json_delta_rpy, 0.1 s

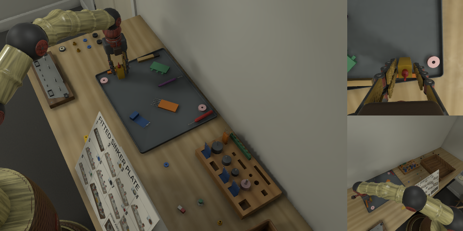R 526 599 55, 0 1 -100, -98 -18 0, 41. Base. Camera 532 -506 1196, 12 57 -81, 98 -22 -1

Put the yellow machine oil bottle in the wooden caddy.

{"arm": {"position": {"x": 0.2, "y": -0.5, "z": -0.6}, "grip": 0.14}}
